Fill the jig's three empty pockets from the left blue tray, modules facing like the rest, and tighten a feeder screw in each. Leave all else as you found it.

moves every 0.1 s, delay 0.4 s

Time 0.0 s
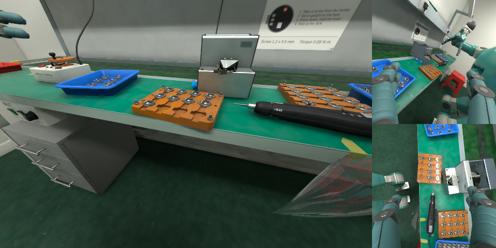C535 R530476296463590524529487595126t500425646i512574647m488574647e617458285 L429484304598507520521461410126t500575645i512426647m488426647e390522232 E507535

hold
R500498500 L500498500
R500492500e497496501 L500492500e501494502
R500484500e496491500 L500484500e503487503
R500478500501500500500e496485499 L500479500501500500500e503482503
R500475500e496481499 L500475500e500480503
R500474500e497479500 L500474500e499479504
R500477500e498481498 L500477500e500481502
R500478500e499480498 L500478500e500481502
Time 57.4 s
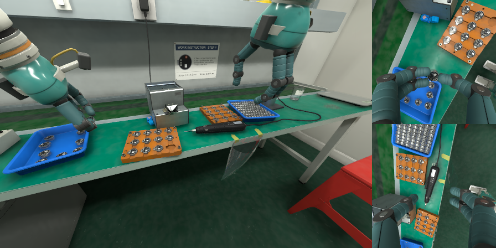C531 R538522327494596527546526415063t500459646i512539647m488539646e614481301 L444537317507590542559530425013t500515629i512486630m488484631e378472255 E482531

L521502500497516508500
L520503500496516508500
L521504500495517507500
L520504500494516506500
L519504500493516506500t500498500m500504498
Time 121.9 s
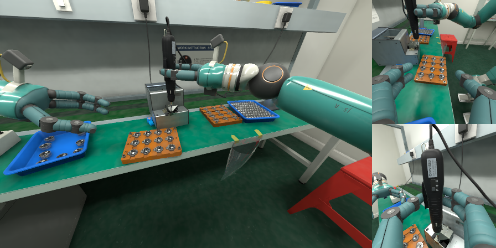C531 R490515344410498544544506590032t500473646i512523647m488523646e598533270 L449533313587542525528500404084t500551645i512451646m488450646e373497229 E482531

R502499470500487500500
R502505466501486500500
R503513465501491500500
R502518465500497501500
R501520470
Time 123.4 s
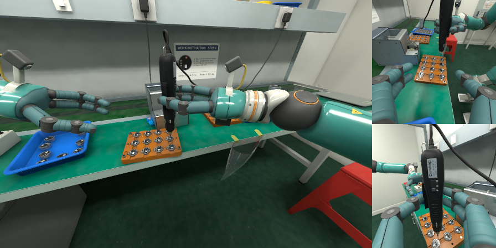C531 R492525317403498524524506597032t500474646i512523647m488523646e604534253 L449533313587542525528500404084t500551645i512451646m488450646e373497229 E482531

hold
hold
hold
hold
hold
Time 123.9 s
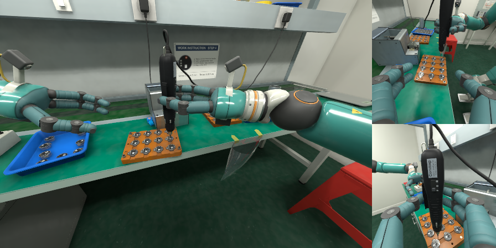C531 R492525317403498524524506597032t500474646i512523647m488523646e604534253 L449533313587542525528500404084t500551645i512451646m488450646e373497229 E482531

hold
hold
hold
hold
R501501499
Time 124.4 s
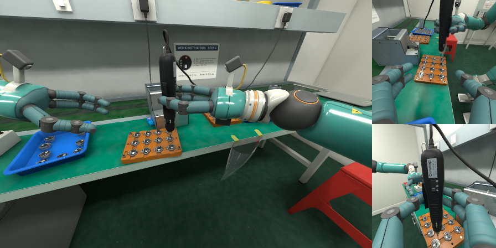C531 R492525317403498524524506597032t500474646i512523647m488523646e604534253 L449533313587542525528500404084t500551645i512451646m488450646e373497229 E482531

R502502499
R502502499
R501501500
R500501500
hold
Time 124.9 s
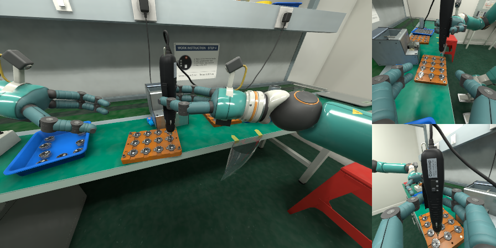C531 R492525316403498524524506597032t500474646i512523647m488523646e604534252 L449533313587542525528500404084t500551645i512451646m488450646e373497229 E482531

hold
hold
hold
hold
hold
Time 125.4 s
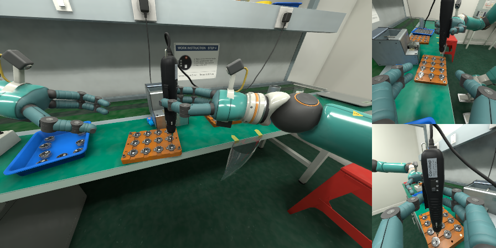C531 R493526316403498524524506597032t500474646i512523647m488523646e604534251 L449533313587542525528500404084t500551645i512451646m488450646e373497229 E482531

R500499500
R500498500
hold
hold
R500500501
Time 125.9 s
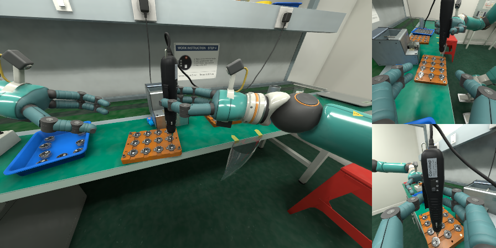C531 R493526316403498524524506597032t500474646i512523647m488523646e604534252 L449533313587542525528500404084t500551645i512451646m488450646e373497229 E482531

R500501501
hold
hold
hold
hold
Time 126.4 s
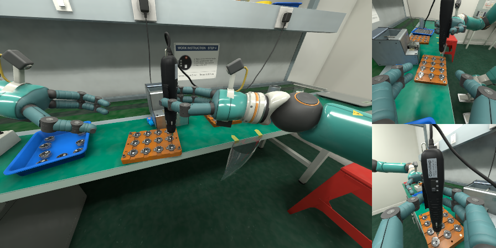C531 R493526317403498524524506597032t500474646i512523647m488523646e604534252 L449533313587542525528500404084t500551645i512451646m488450646e373497229 E482531

hold
hold
R500501500t500520493i500485496m500484496
R500503500t500527489i500480493m500479493
R500504500t500527488m500479492
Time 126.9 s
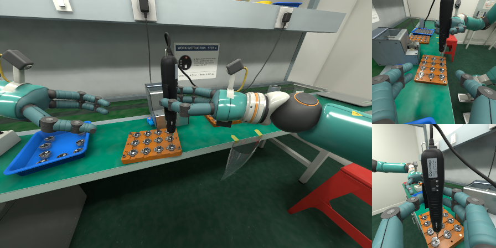C531 R493526317403498524524506597032t500474646i512523647m488523646e604534252 L449533313587542525528500404084t500551645i512451646m488450646e373497229 E482531

R500504500t500526489i500479493m500479492
R500504500
R500504500
R500504500
R500504500
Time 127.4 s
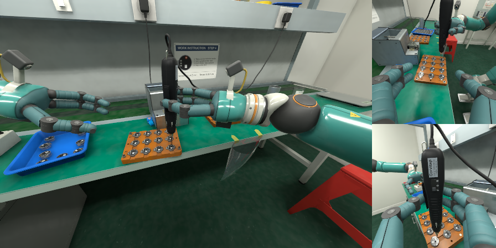C531 R493526317403497524524506597029t500476645i512522647m488522646e603535251 L449533313587542525528500404084t500551645i512451646m488450646e373497229 E482531

R500504499
R500505499
hold
hold
hold
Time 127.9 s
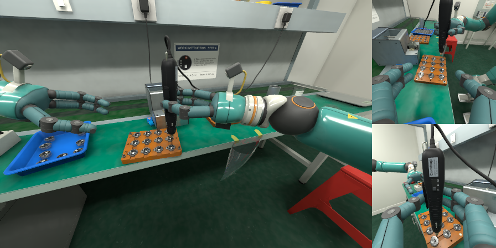C531 R493527317403497524524506597029t500476645i512522647m488522646e602535251 L449533313587542525528500404084t500551645i512451646m488450646e373497229 E482531

hold
Rt500521492i500482493m500482493
Rt500518494i500484495m500484495
Rt500516495i500485495m500486495
Rt500515496i500487496m500486496
Rt500514496i500488496m500487496
Rm500488496
Rt500514496i500489497m500489497
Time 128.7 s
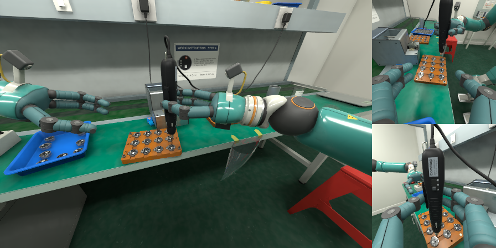C531 R493527317403497524524506597029t500476645i512522647m488522646e602535251 L449533313587542525528500404084t500551645i512451646m488450646e373497229 E482531

hold
Rt500513496i500490497
hold
Rm500489497
hold
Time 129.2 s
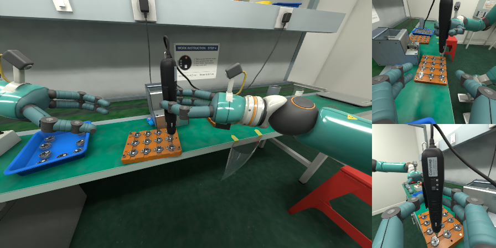C531 R493527317403497524524506597031t500474646i512522647m488522647e602535251 L449533313587542525528500404084t500551645i512451646m488450646e373497229 E482531

hold
Rt500521492i500484494m500484494
Rt500527489i500479492m500479492
R500505500i500479492m500479492
Ri500479492m500479492
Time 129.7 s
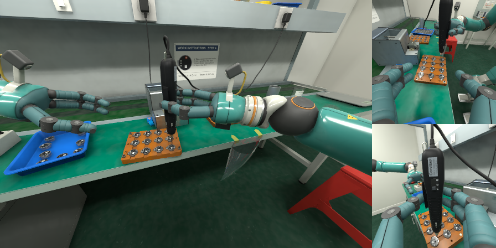C531 R493527317403497524524506597031t500474646i512523647m488522647e602535251 L449533313587542525528500404084t500551645i512451646m488450646e373497229 E482531

hold
R501506499
hold
R500506500
hold
hold
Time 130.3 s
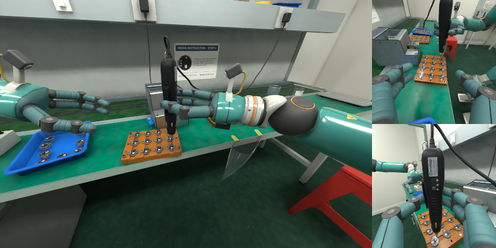C531 R492527317403497524524506597029t500476645i512522647m488521646e602535250 L449533313587542525528500404084t500551645i512451646m488450646e373497229 E482531

hold
R500499500500500500500
R500495500500500499500t500522492i500482494m500482494
R501490500500500498500t500519493i500484495m500484495
R502482503500501497500t500517494i500486495m500485495
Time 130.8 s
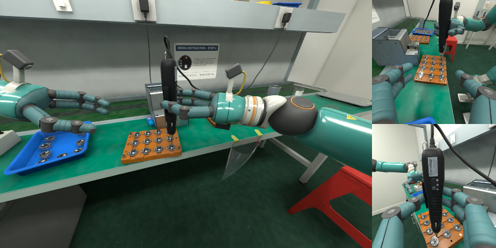C531 R492527317403497524524506597029t500476645i512522647m488521646e602535251 L449533313587542525528500404084t500551645i512451646m488450646e373497229 E482531

R504479508500503494500t500515495i500487496m500486496
R505481512499504491500t500514496m500487496e517479526
R506485514499505489500t500514496i500488496m500488496e501495513
R507490516499508488500t500514496i500489497
R508492519498510487500
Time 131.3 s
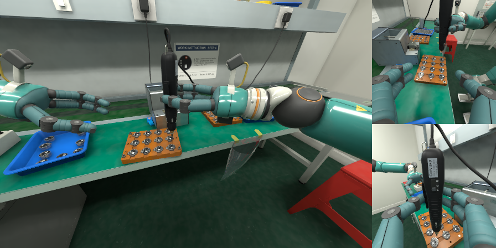C531 R493522318403501526526505597029t500475645i512522647m488522646e610528259 L449533313587542525528500404084t500551645i512451646m488450646e373497229 E482531

R509494520496512487500t500514496m500489497
R509497518494513488500i500489497
R509498515493513489500t500513496
R509499513493513489500
R509500510493514490500
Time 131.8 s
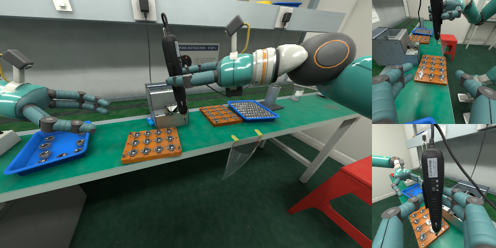C531 R497515327411523538539500592031t500474646i512522647m488522647e605529265 L449533313587542525528500404084t500551645i512451646m488450646e373497229 E482531

R509500507493514491500i500489497
R510500506492514491500e489495523
R510500505492514492500e489493525
R509500504492514493500e484496522
R509500503491515493500
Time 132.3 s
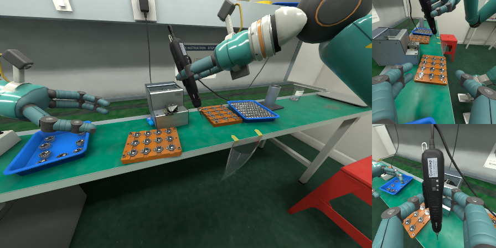C531 R503516335430546554562502579031t500474646i512523647m488522647e596532274 L449533313587542525528500404084t500551645i512451646m488450646e373497229 E482531

R508501502491515494500e485492524
R508502502491514495500e493484527
R509502502491515495500e498478529
R509502502491515495500e498476528
R508503502491515496500e498476525
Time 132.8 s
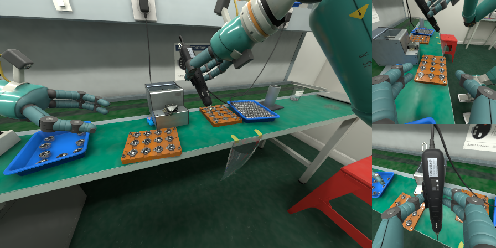C531 R509516337454564562581503558031t500474646i512523647m488522647e588528286 L449533313587542525528500404084t500551645i512451646m488450646e373497229 E482531

R508503502490515497500e498477523
R508503501490515498500e497478521
R508504501491516499500e498480518
R508504500491516499500e499481515
R508504499491516499500e502477515
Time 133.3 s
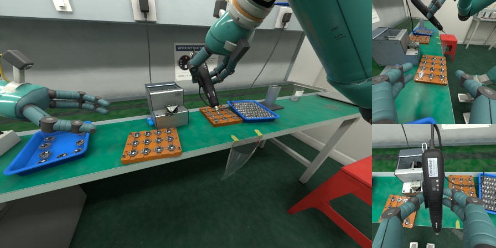C531 R514519339477577559595504532031t500474646i512523647m488523647e587516301 L449533313587542525528500404084t500551645i512451646m488450646e373497229 E482531

R508504499491516500500e505475514
R509505499492516501500e505479511
R508505498492516502500e504484507
R508506497492517502500e504485506
R507506497492516502500e506484505
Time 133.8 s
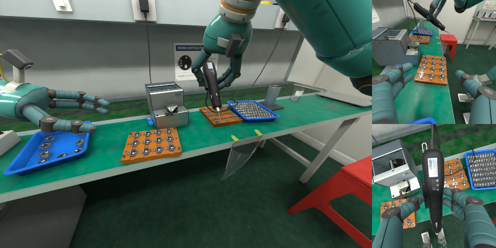C531 R519521338495587549600505501031t500474646i512523647m488523647e588504309 L449533313587542525528500404084t500551645i512451646m488450646e373497229 E482531

R507507497492516503500e507484504
R507506497493517503500e509483503
R508508496494517503500e509483502
R507508497494517504500e511483501
R507509497494517504500e511483501
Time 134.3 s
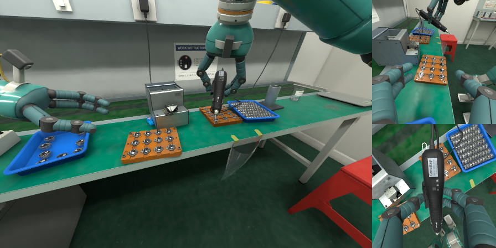C531 R523525337505594535595506470031t500474646i512523647m488523647e591495312 L449533313587542525528500404084t500551645i512451646m488450646e373497229 E482531

R506509498495516504500e510483500
R506509498495517505500e510486498
R505510498496517505500e509494496
R505511498496517505500
R505512498497517505500
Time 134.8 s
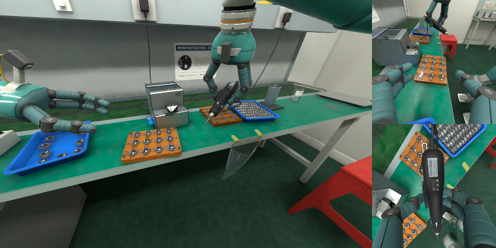C531 R527530335507597521580507440031t500474646i512523647m488523647e596486313 L449533313587542525528500404084t500551645i512451646m488450646e373497229 E482531

R504512498497517504500
R504512499498517504500
R503513499499518504500
R503514500499518504500
R501515500499517504500
